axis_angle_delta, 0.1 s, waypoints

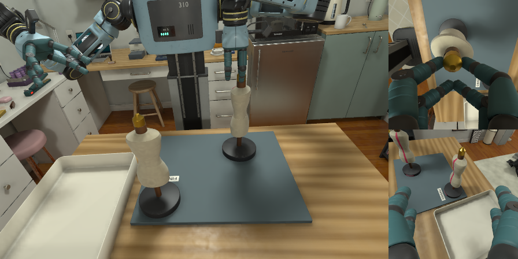R 496 -257 1157, 40 75 -52, 91 -39 13, 112, tips 19 -66 131, 19 66 131, -19 66 131, -19 -66 131. L 433 186 1086, 0 0 -100, 100 -6 0, 18, tips 18 16 131, 19 -18 131, -19 -6 127, -19 6 127. Base. Camera 1032 119 1322, -82 -9 -56, -4 100 -9

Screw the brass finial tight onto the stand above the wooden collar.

right position: 0.0 0.1 0.0; rotation: -0.78 -0.62 -0.10 0.1
left position: -1.0 0.3 0.0; rotation: 0.00 0.00 -1.00 31.0; gripper: 0.3; thumb: 0.0 -1.3 -0.5; index: 0.0 2.0 -0.8; middle: 0.0 0.7 -0.3; ring: 0.0 -0.7 -0.3
base: 0.0 0.0 0.0
